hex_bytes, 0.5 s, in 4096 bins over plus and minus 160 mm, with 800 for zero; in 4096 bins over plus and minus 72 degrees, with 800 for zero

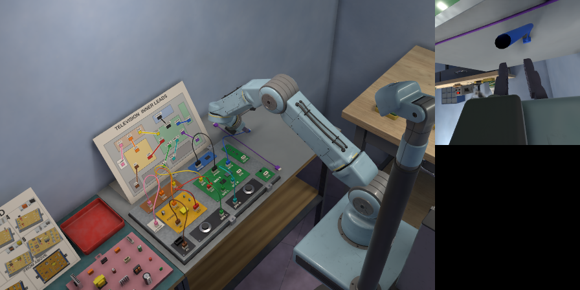R 19 1268 1325, 46 82 35, -60 0 80, 25. Base. Camera 1343, -5 71 70, 100 7 0

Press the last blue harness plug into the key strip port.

7C086185A7BD7A07A6A62800800800
